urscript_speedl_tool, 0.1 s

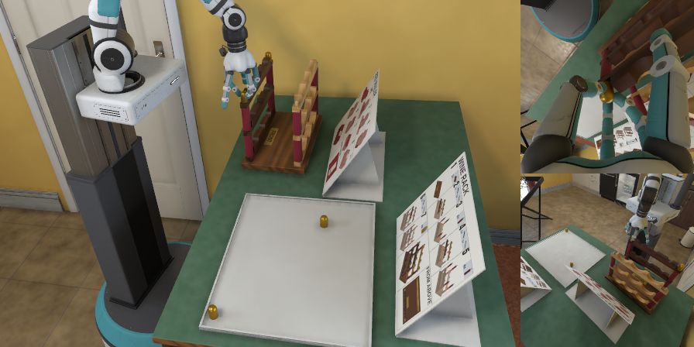R -106 756 1462, 4 100 -5, 94 -6 -33, 17, tips 0 -15 144, 92 -30 144, 9 14 146, -10 15 146, -91 -30 145. Base. Camera 1043, -4 60 80, 100 7 0

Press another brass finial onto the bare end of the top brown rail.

speedl(in_tool([0.001, 0.004, -0.009, 0.00, 0.00, 0.00]), a=5)
rq_move(251)
set_thumb([0.000, 0.000, 0.000])
set_index([0.000, 0.000, 0.000])
set_middle([0.000, 0.000, 0.000])
set_ring([0.000, 0.000, 0.000])
set_little([0.000, 0.000, 0.000])
set_base([0.000, 0.000, 0.00])
